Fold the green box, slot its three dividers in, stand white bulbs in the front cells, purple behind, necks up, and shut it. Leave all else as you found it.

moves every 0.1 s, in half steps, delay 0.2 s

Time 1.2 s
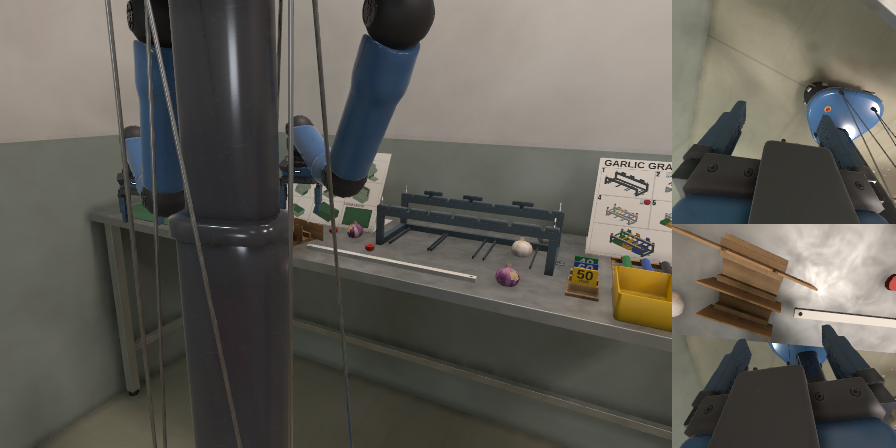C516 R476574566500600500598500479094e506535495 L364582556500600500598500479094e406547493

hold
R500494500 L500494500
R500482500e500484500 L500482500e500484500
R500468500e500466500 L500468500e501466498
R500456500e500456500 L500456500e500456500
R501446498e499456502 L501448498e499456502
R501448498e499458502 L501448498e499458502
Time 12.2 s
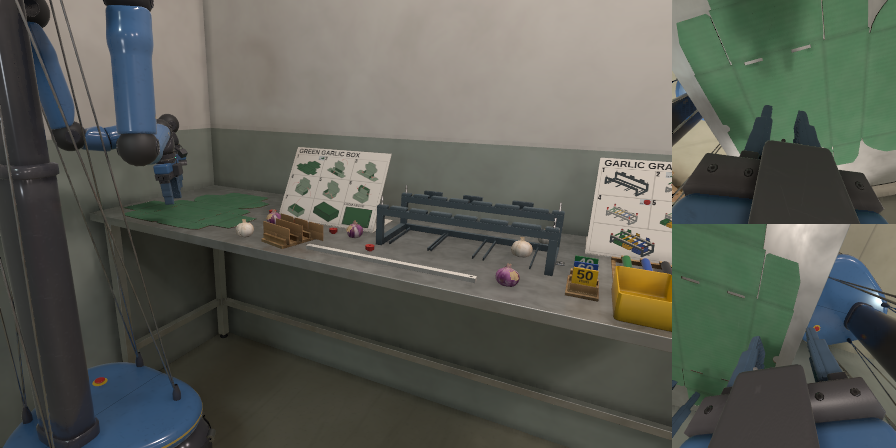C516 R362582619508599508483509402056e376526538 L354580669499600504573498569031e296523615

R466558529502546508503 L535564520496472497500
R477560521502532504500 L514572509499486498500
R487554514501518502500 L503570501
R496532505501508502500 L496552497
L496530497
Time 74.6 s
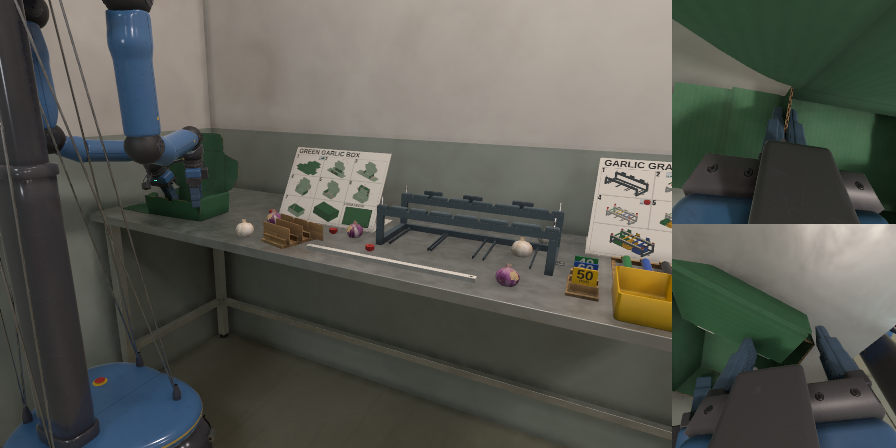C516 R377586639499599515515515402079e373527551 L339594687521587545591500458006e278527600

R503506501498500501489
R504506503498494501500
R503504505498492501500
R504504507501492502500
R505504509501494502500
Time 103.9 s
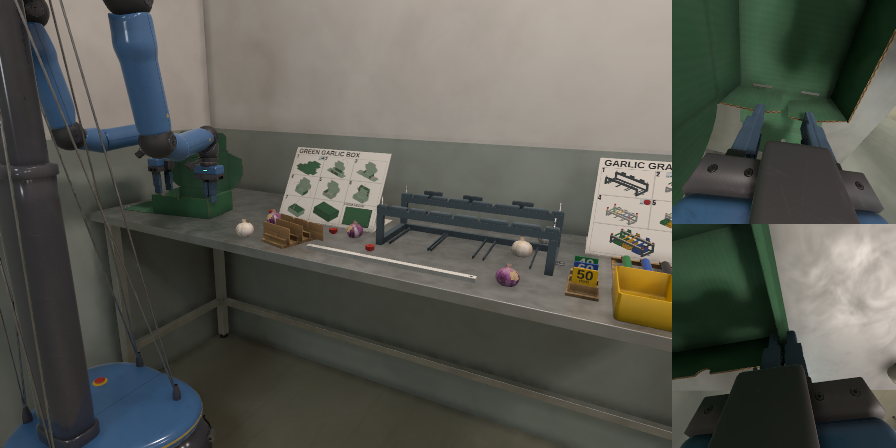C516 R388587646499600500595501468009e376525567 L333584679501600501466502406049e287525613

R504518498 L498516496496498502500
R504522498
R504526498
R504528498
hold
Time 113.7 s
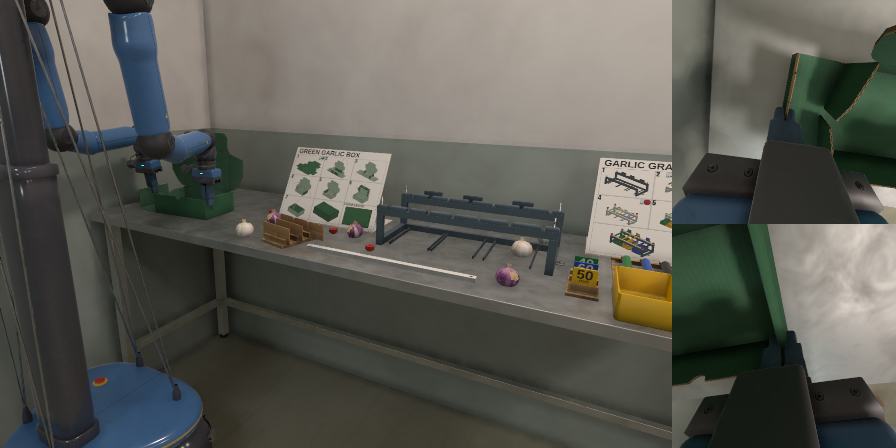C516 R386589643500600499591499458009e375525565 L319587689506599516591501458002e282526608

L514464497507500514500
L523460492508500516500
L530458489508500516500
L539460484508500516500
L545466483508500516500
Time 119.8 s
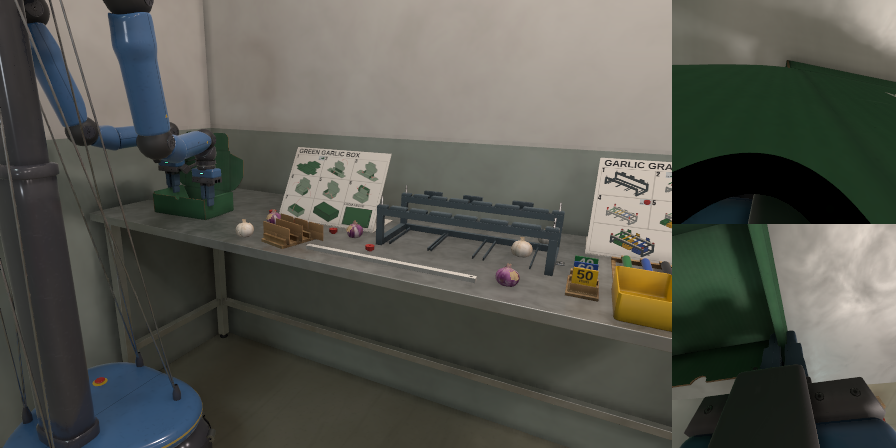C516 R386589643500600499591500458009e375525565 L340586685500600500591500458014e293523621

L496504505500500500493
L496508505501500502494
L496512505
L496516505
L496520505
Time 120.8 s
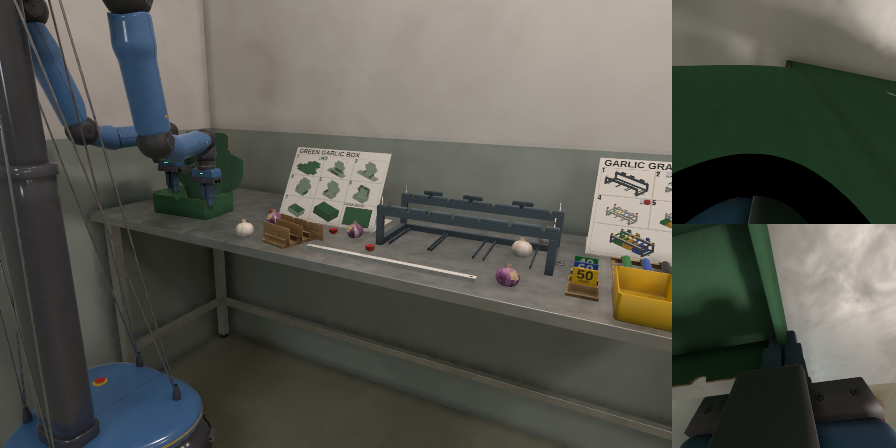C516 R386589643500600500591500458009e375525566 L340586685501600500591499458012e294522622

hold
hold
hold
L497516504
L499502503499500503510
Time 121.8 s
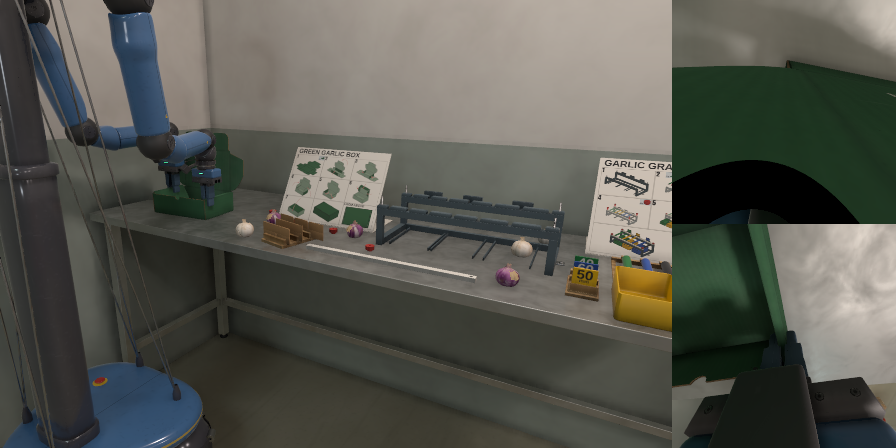C516 R386589643500600500591500458009e375525565 L340586686501600500591499458022e293523621

L519504492499500498500
L517512493500500500500
L508522498501500502504
L503526501
L501532502500500500488
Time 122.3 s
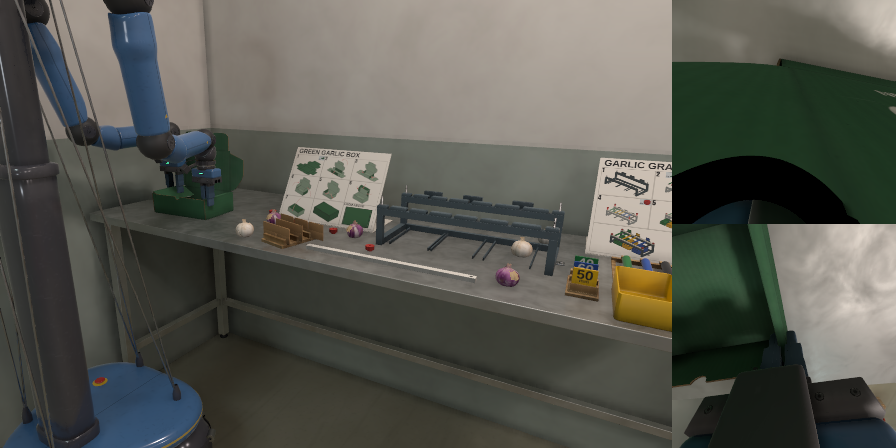C516 R386589643500600499591500458009e375525565 L343588684500600499591499458040e294523621

L501532502
L505536497497500499488
L504530500
L505528497500500500490
L504526498500500500490
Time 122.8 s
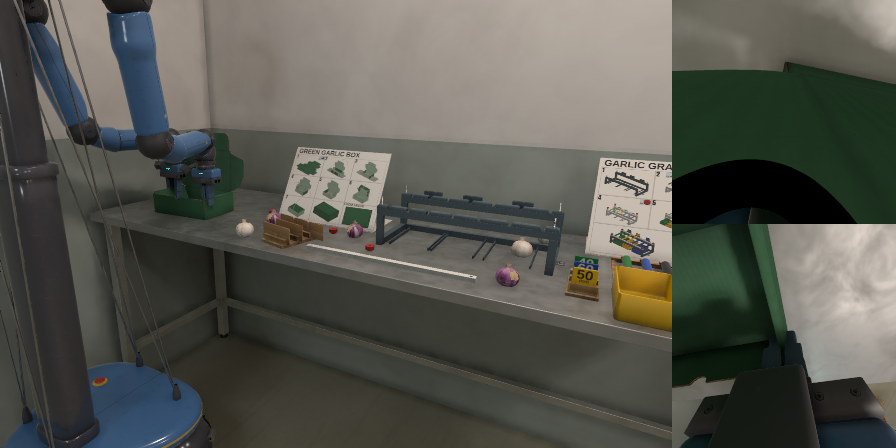C516 R386589643501600499590499457009e375525565 L341593685500600500591500458022e295522622

L502522499500500500491
L500522500499500503492
L500520500499498503493
L498520501500498504493
L496518502502500508493
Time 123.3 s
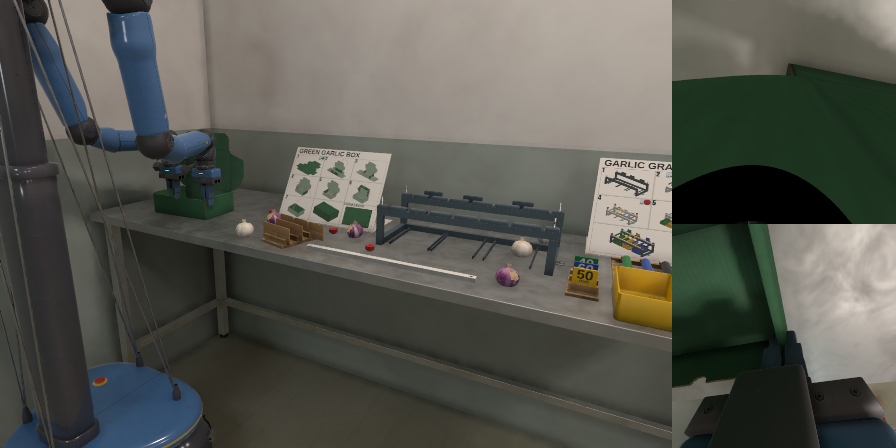C516 R386589643501600499590499457009e375525565 L340594686501600500590499457013e294522622

L495518503504500512500
L495518503505500513500
L493518504505500513500
L493518504505500513500
hold
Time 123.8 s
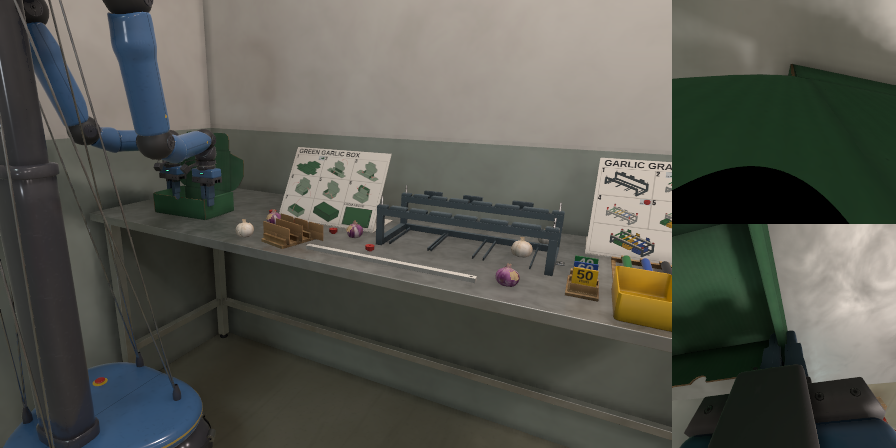C516 R386589643500600500590500457009e375525565 L340594686496600502590504457013e295522622

L495518503503498510500
hold
hold
hold
hold
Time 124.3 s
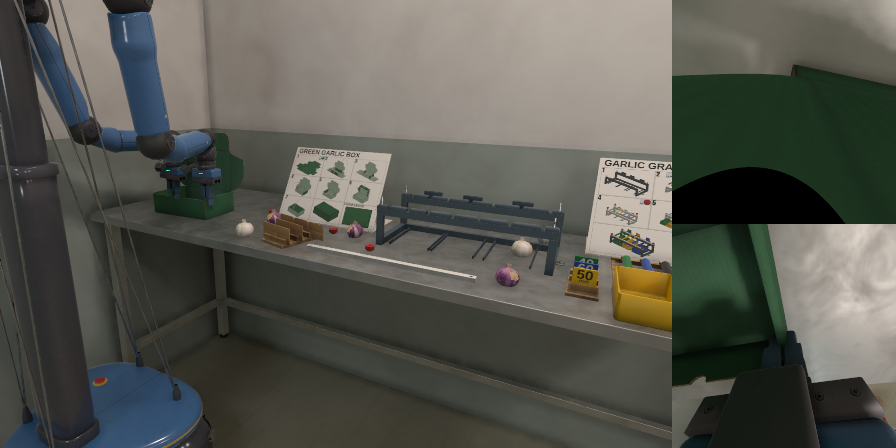C516 R386589643500600500590500457009e375525565 L340594686493600503590507458013e295522622

hold
L495522503
L493526504
L493532504
L493536504
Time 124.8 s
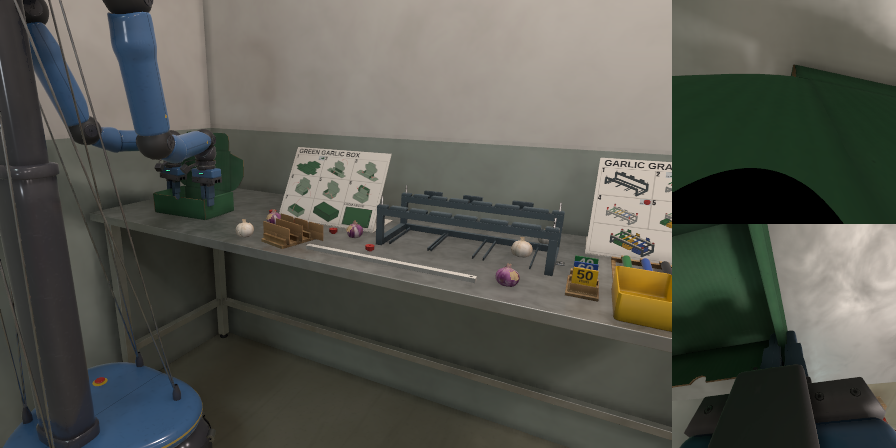C516 R386589643500600500590500457009e375525565 L340594686493600503590508458013e296522623

L491540505
L491542505
L491544505
L491546505
hold
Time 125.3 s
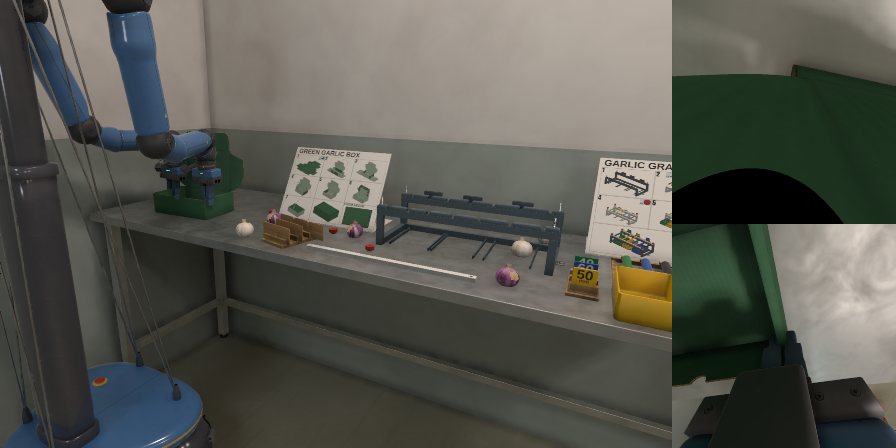C516 R386589643500600500590500457009e375525566 L340594686493600503590507457013e296522623

L490546503
hold
hold
hold
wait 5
L490546503499498507510
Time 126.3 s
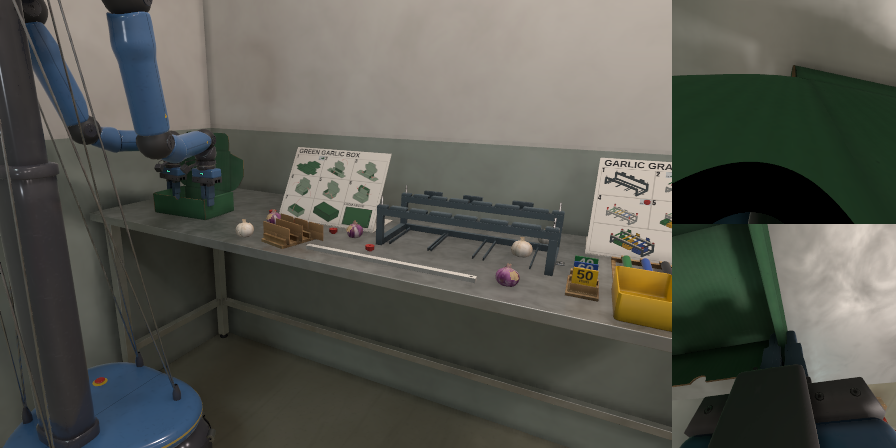C516 R386589643500600500590500457009e375525566 L340594686494600504590507457013e295522623

L490546503499498507508
hold
hold
L501502506502500504507
L506484499499500498500
L513472495497500495518
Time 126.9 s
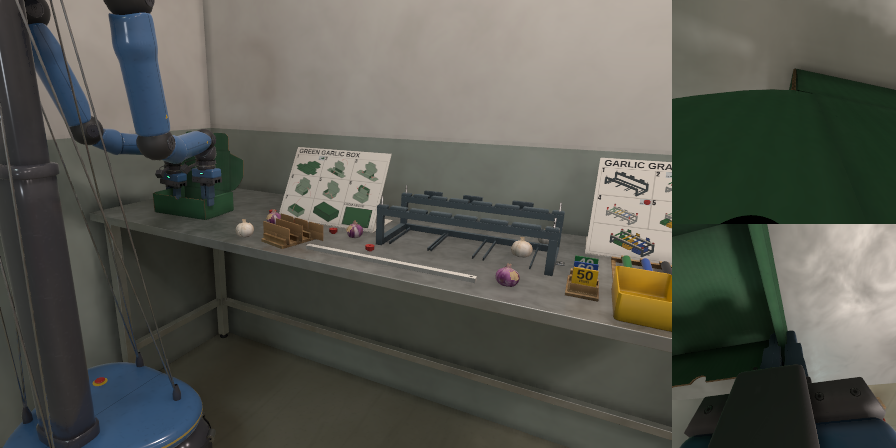C516 R386589644500600500591500458009e375526565 L339600686491600503590509458022e296522623

L515470494495500491500
L512474493495500491500
L504482498498498496491
L497488504500498500481
L492494506501500502500
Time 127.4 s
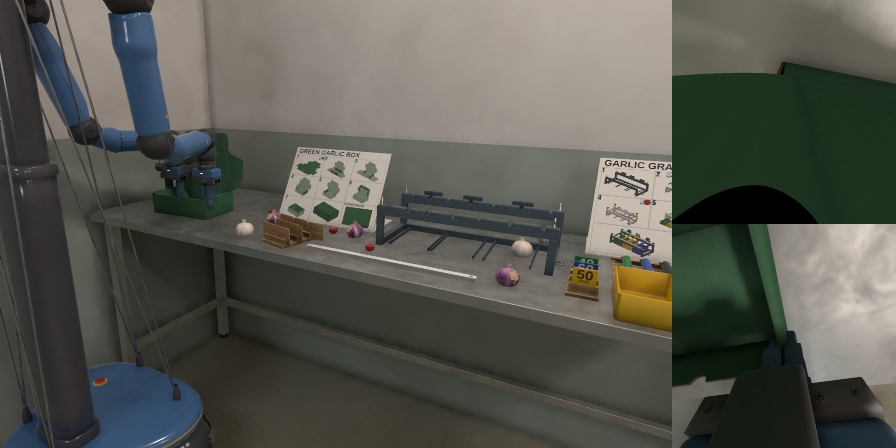C516 R386589644500600500591500458009e375525565 L341593685498600500591502458040e295522622

L490500507501500502480
L493502504
L493502504
L493500504
hold
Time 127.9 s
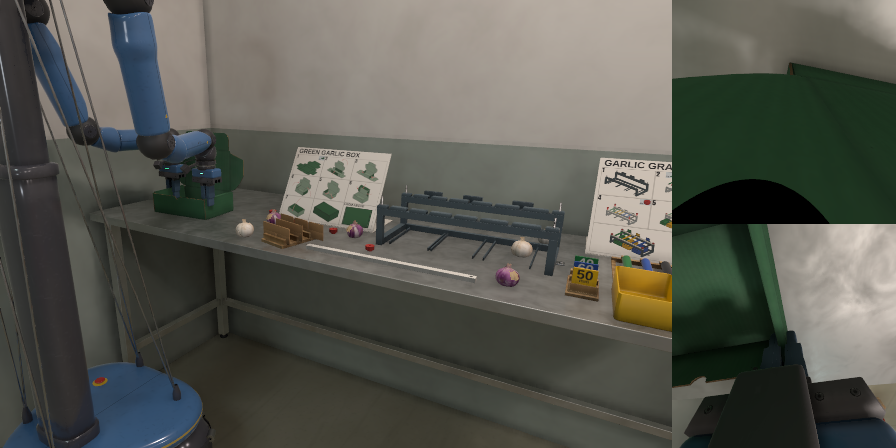C516 R386589644500600500591500458009e375525565 L339592685498600500591502458015e294523622

hold
L496502505501500502493
L497502506501500502493
L497500506501500502493
hold
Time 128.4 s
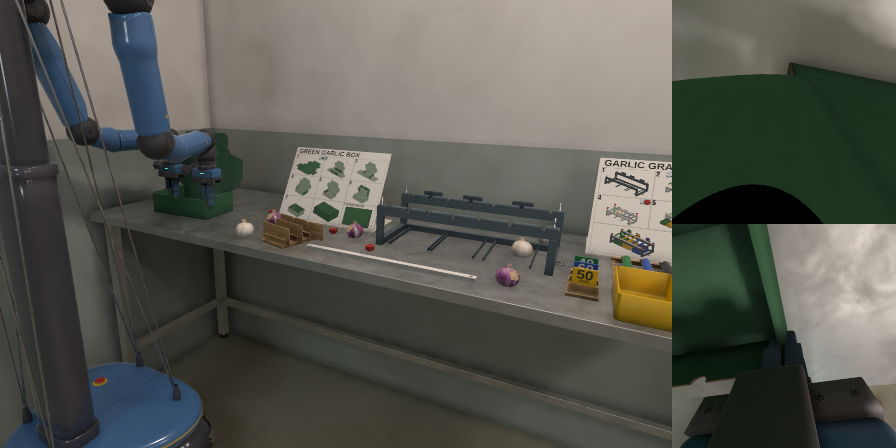C516 R386589644500600500591500458009e375525565 L339592685498600500591502458013e294523622

L496500505502500504494
L496504505502500504494
L497508504501500502494
L497510504
L497510504
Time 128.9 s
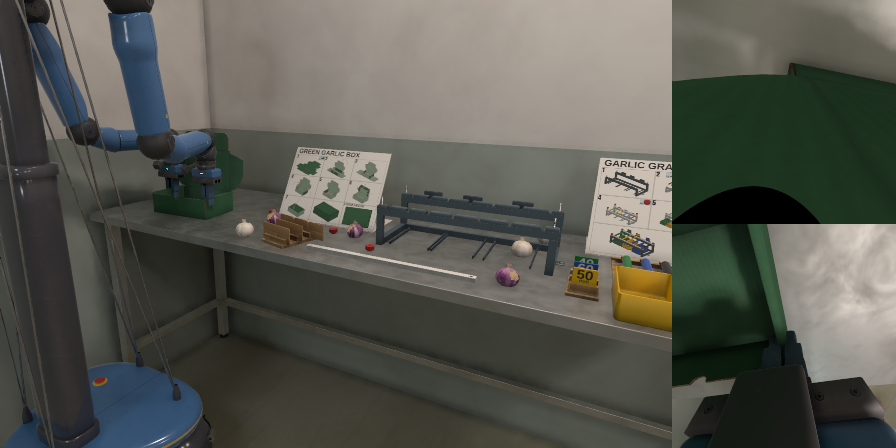C516 R386589644500600500591500458009e375525565 L339593686498600500591502458012e294522622

L497514504
L497520504
L496524505
L496526505
hold
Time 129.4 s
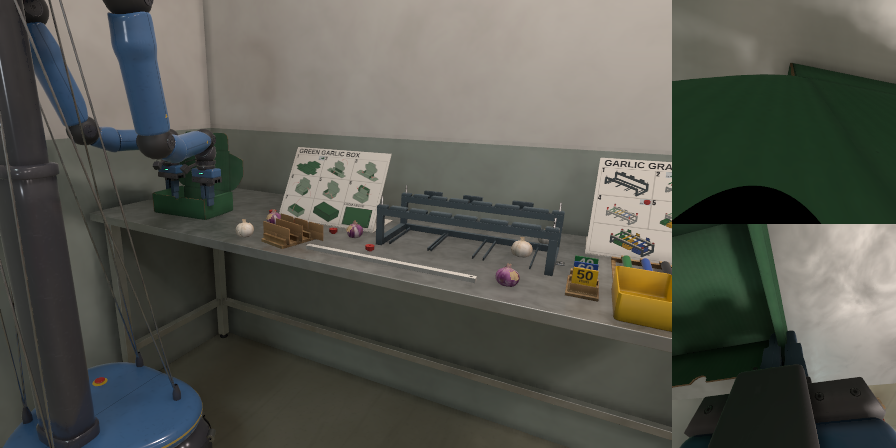C516 R386589644500600500591500458009e375525566 L339593686498600500591502458012e294522622

hold
hold
L497526504
hold
hold
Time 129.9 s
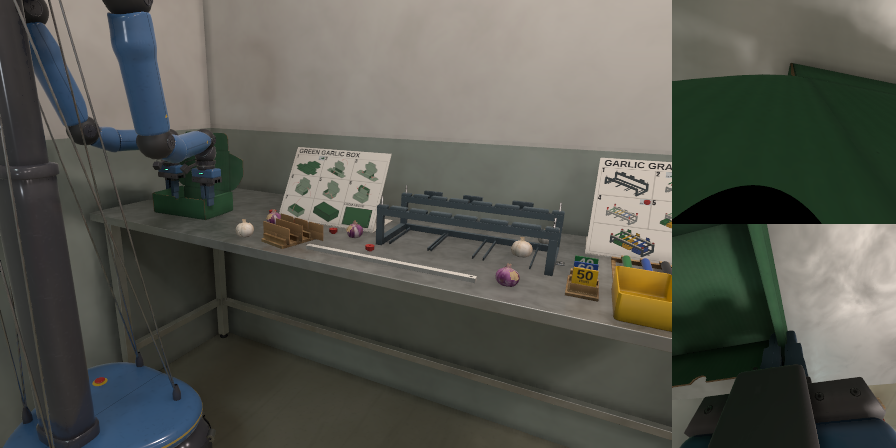C516 R386589644500600500591500458009e375525566 L339593686498600500591502458012e294522622

hold
hold
L497526504
hold
hold
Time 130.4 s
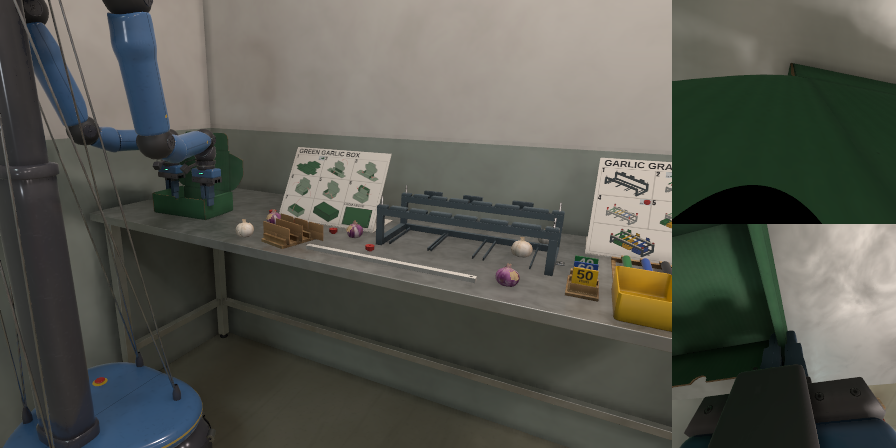C516 R386589644500600500591500458009e375525566 L339593686498600500591502458012e294522622

L497514504501500502510
L497502504501500502508
L499492503
L499482503
L501472502
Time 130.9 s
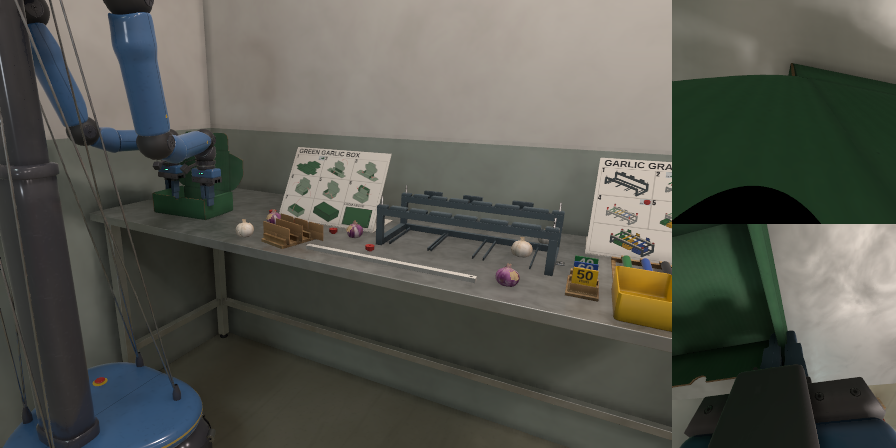C516 R386589644500600500591500458009e375526565 L339592686497600500591503458020e294523622

L501470502
L501480502
hold
hold
hold
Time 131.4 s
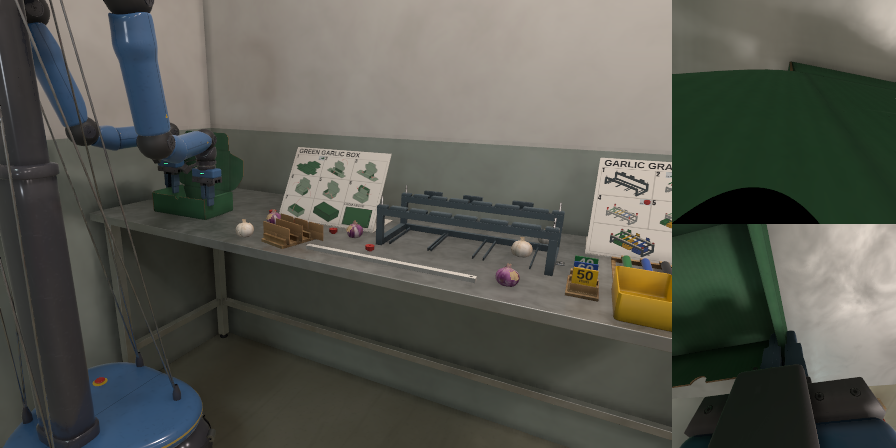C516 R386589644499600500591501459009e375525565 L339587686497600500591503458021e294523621

hold
hold
hold
hold
hold
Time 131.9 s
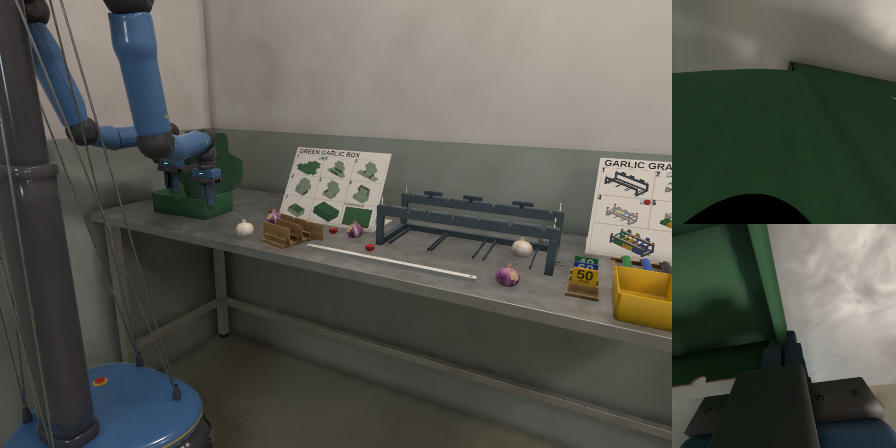C516 R386589644500600500591500459009e375525565 L339587686497600500591503458021e294523621

hold
L504502503499502498497
L505502502500502496491
hold
L497504504
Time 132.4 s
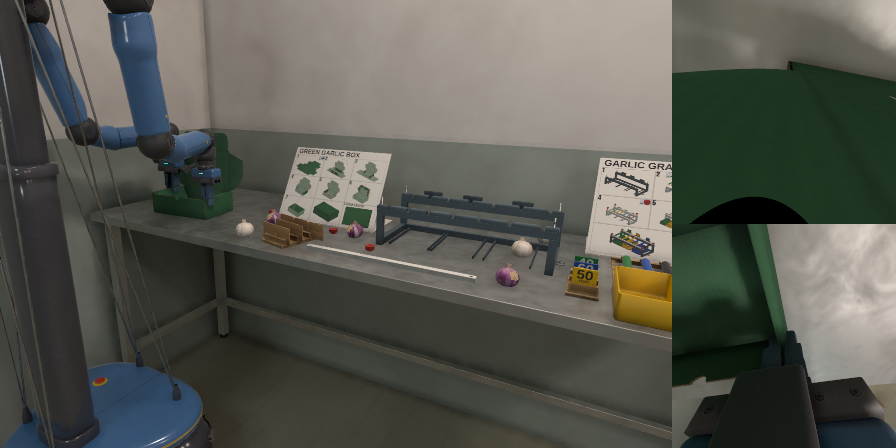C516 R386589644500600500591500458009e375525565 L340587686499600500591501458020e293523621

L496504502500500500494
L496504502500500500494
L498504501498502501495
L499502503499502503495
L498504501499502503495
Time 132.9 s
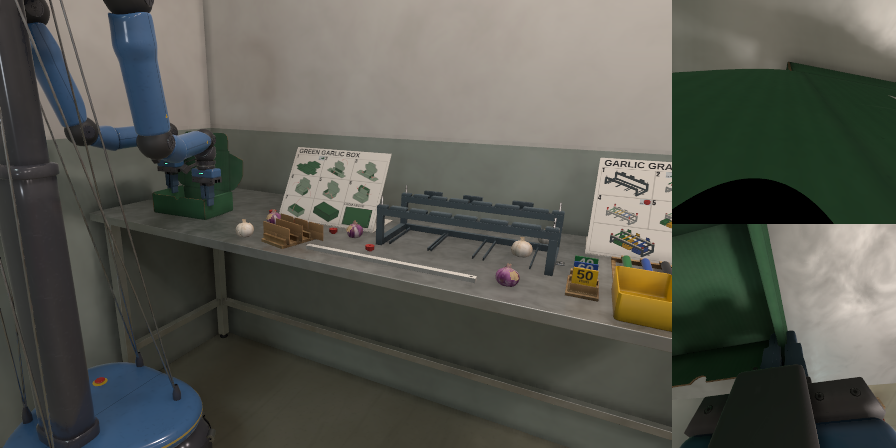C516 R386589644500600500591500458009e375525565 L339587686500600500591500458009e293523621

L498506501
L498508501
L498512501
L498516501
L498520501
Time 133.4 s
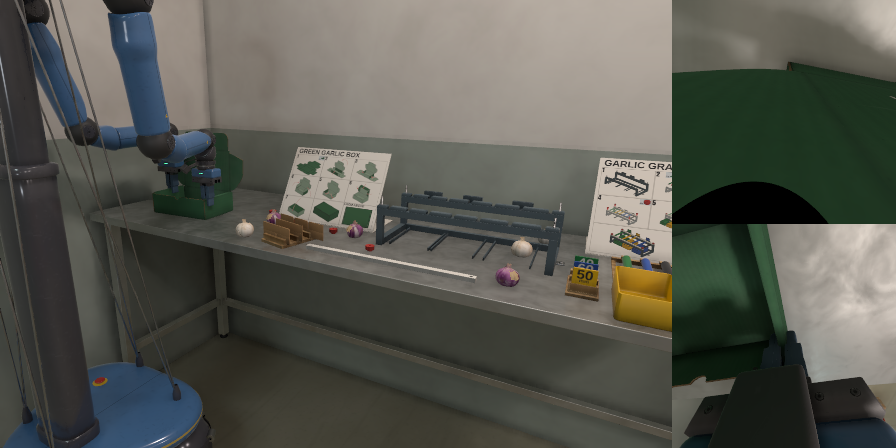C516 R386589644500600500591500458009e375525565 L339587686500600500591500458009e293523621

L498524501
L498528501
hold
hold
L498528501
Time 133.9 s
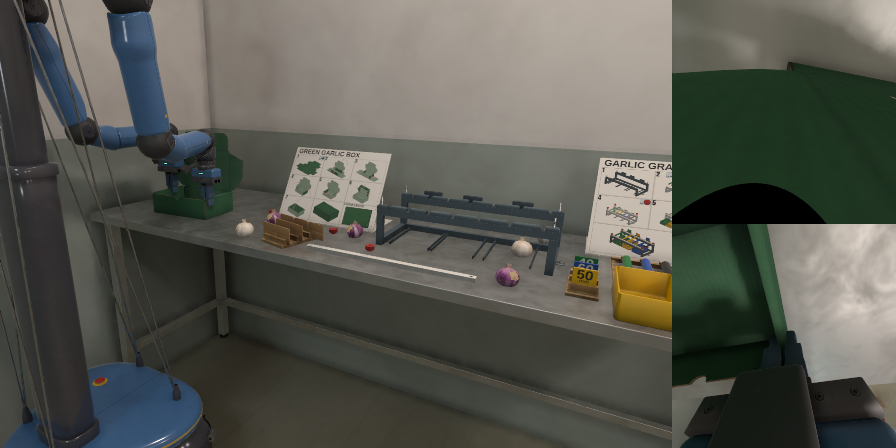C516 R386589644500600500591500458009e375525566 L339587686500600500591500458008e294522622

hold
hold
L498530501498502501507
L498532501
L498536501
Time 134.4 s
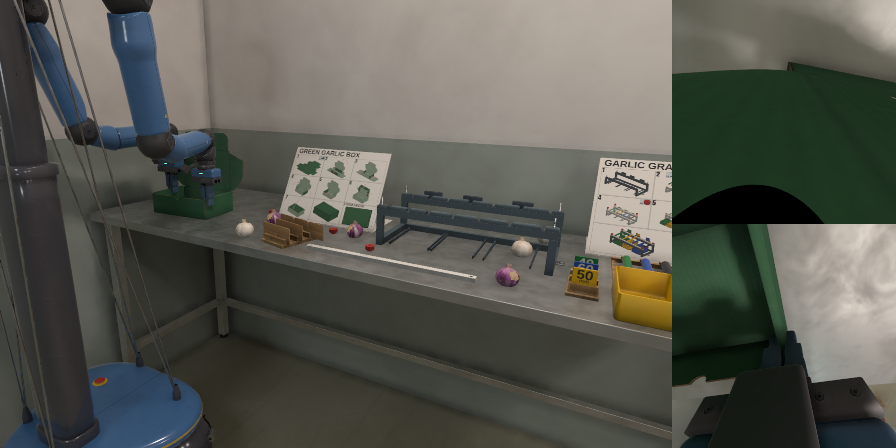C516 R386589644500600500591500458009e375525566 L339587686500600500591500458008e293523622

L498538501
L498534501499502503507
L497528499
L499530498
L499530498498500501500
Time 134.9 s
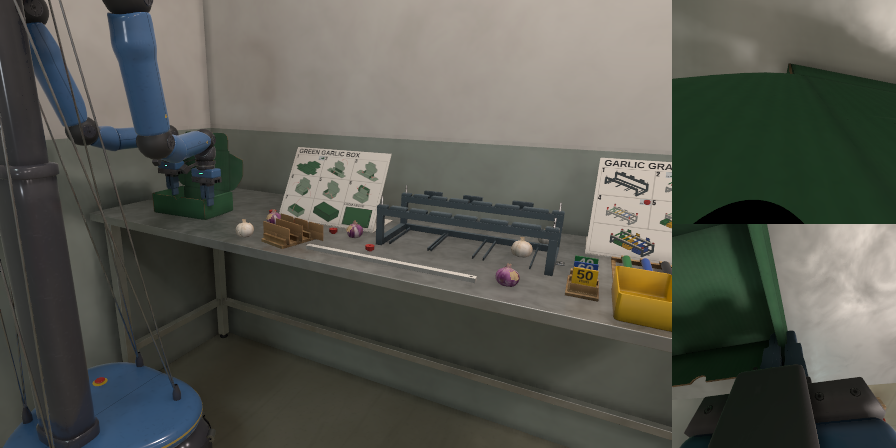C516 R386589643500600500591500458009e375525565 L339589686500600501591501458009e294523622

L499530498
L497530499
hold
hold
R501512497 L497520499498500501490
R501510497500500500510 L497510499498500501510
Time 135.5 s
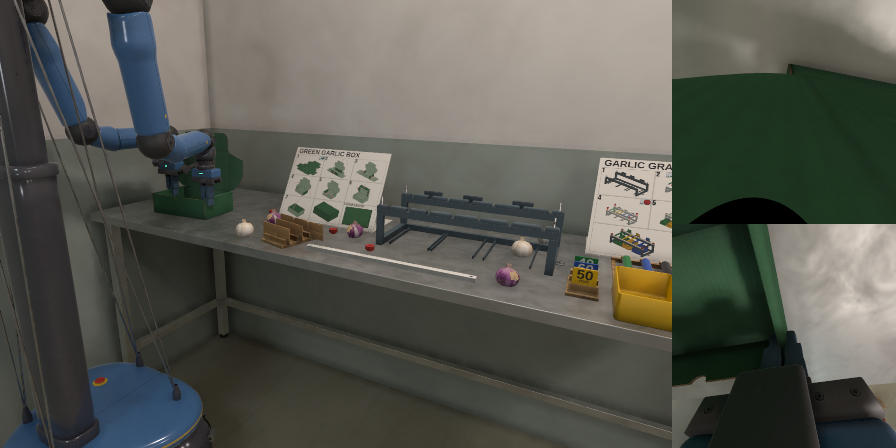C516 R386589643500600500591500458009e375525565 L339590686500600501591501458009e294522622

R501506497 L499506498
R503502496500500500525 L499502498498500501525
R501500497 L499500498
R500492500 L499494498
R500474500 L500468500
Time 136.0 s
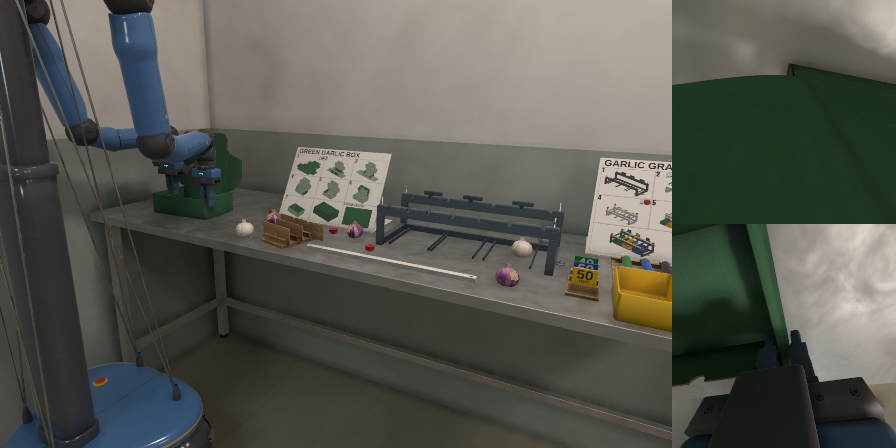C516 R386590643500600500591500458034e375526564 L339590686499600500591500458026e293523621

R499454498 L499444498
R500440491 L492434489502502499500
R502436478502500499504 L482436474504502498503
R503448458505502497500 L468452452505502497500
R503464437507502496507 L453470432507502496506
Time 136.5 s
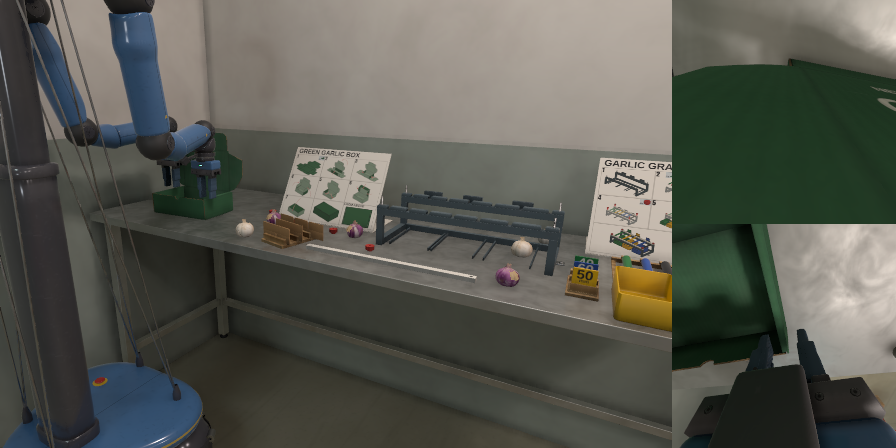C516 R386577641500600500591500458034e375526562 L337575684500600501590500457034e291524618

R505474420509502495500 L442478420510502497500
R507480410509504495503 L439480415510502497509
R508482408509504495500 L439482415509502495500
R507480410511502494504 L440482416509502495503
R508480412511502494500 L441482418509504495500
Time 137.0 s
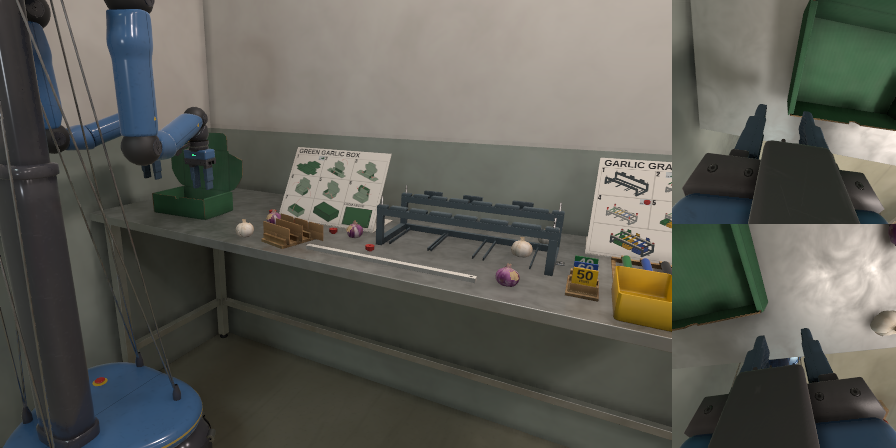C516 R388569622504600508590500456044e371526538 L324569665504600509590501456044e274526594

R508482412509504495500 L441482418509504495503
R506482418509504495500 L445482421507502496500
R505484427507502496500 L452484430507502496500
R503492458 L470492460
R501498488501500497503 L489498488
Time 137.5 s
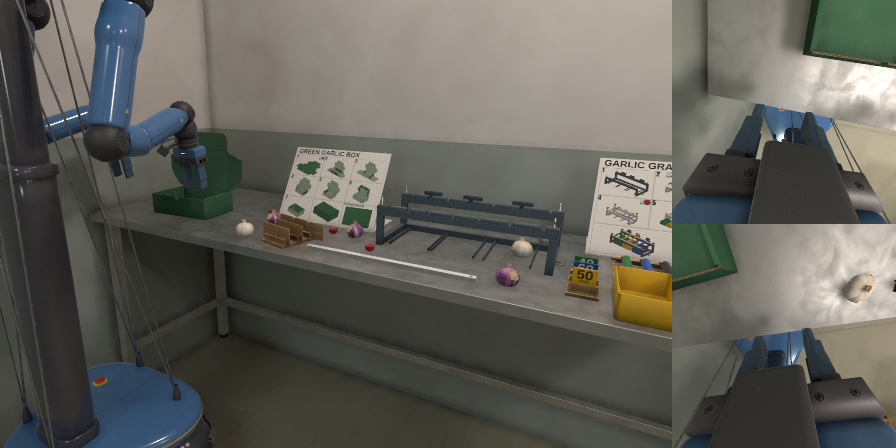C516 R390563597509598518588501453048e361517511 L307563641509598518588500453050e254518568

hold
hold
hold
hold
hold
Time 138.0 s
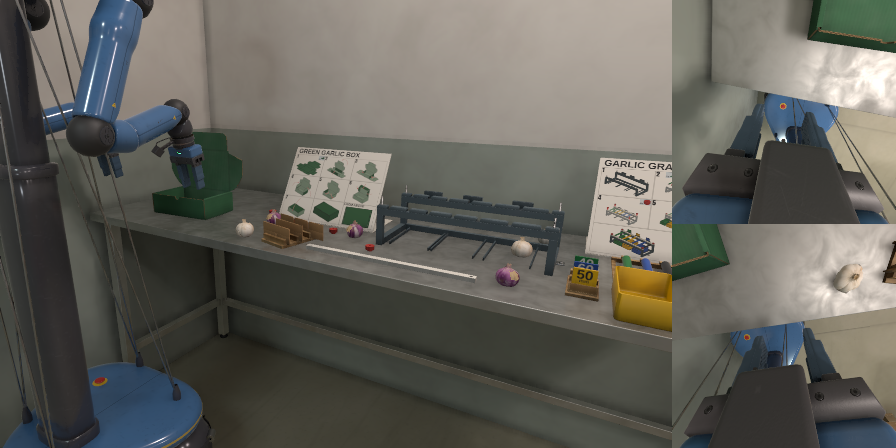C516 R390563596510598518588500453051e361516509 L306563640509598518588500453050e252516566

hold
hold
R500502500 L500502500
R501502497
R501500497
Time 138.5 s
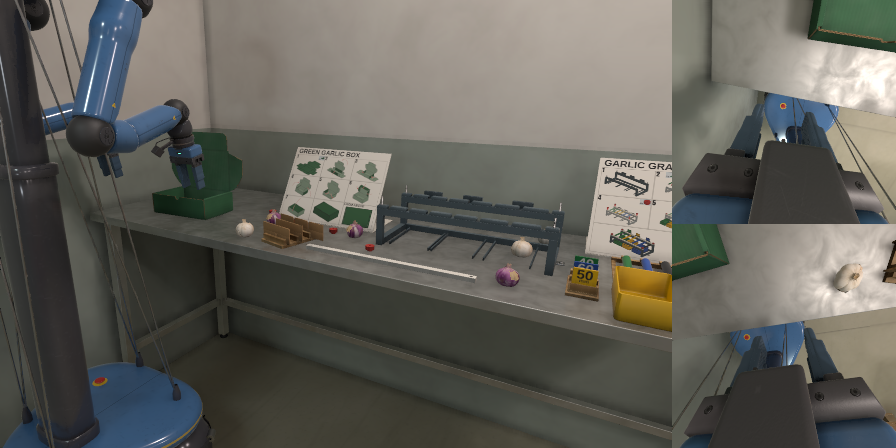C516 R390563595510598518588500453051e361516509 L306563639509598518588500453050e252516566

hold
hold
hold
B501496495
B505485482
